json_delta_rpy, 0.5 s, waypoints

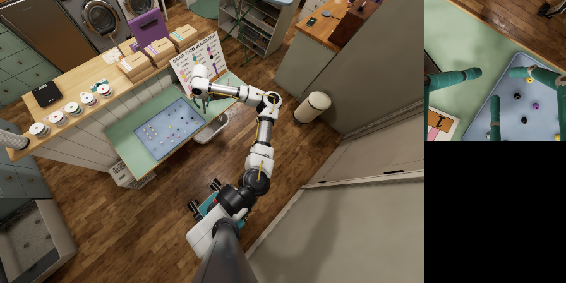R 597 -378 98, 0 -1 -100, -2 100 -1, 45, tips 0 -29 199, 25 15 200, -25 14 200. Base. Camera 128 -47 952, 27 -23 -93, -66 -75 0

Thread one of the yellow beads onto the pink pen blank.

{"arm": {"position": {"x": -13.3, "y": 83.0, "z": -49.9}, "rotation": {"roll": 0.4, "pitch": 0.1, "yaw": 0.1}, "index": {"index_x": 0.3, "index_y": 0.4, "index_z": -0.1}, "middle": {"middle_x": -0.1, "middle_y": 0.0, "middle_z": -0.1}}, "base": {"forward": 0.1, "left": -0.1, "turn_left": 0.0}}
